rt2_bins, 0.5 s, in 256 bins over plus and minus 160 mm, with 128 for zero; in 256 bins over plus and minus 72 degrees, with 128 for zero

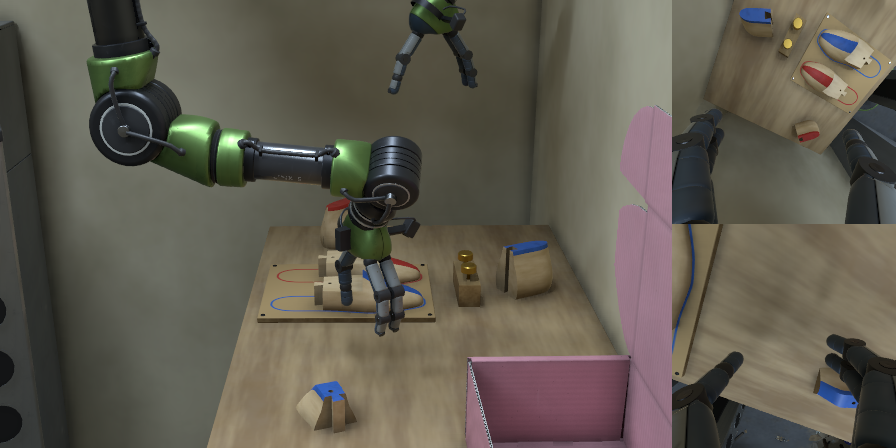R 398 -318 90, 1 0 -100, 15 -99 0, 91, tips 0 -54 146, 12 54 146, -12 53 147. L 670 6 340, -1 0 -100, -100 0 1, 126, tips 0 75 145, 12 -74 147, -12 -74 147. Base. Camera -99 -1459 669, 35 87 -34, 93 -37 -2

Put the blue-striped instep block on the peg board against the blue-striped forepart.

0 129 130 129 128 128 128 71 128 128 128 128 128 128 128 128 128 130 130 127 128 128 128 0 128 128 128 128 128 128 128 128 128 117 116 120
